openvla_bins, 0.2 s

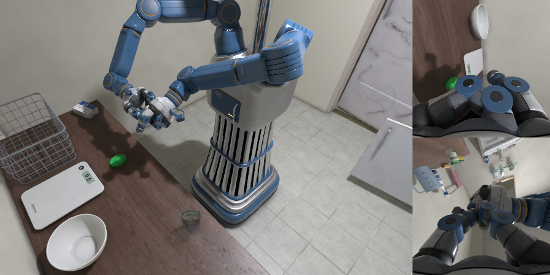R -202 -93 855, 67 53 -52, 69 -71 17, 2, tips 0 -12 116, 16 2 117, -16 24 118. L -190 -27 796, -63 75 -18, -29 -45 -84, 0, tips 0 20 119, 15 11 51, -15 6 45. Camera 736, 1 -70 -71

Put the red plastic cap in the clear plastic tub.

127 128 126 94 101 154 0 128 129 128 128 128 128 128 128 128 128 129 129 132 131 126 14 128 128 128 128 128 128 128 128 128
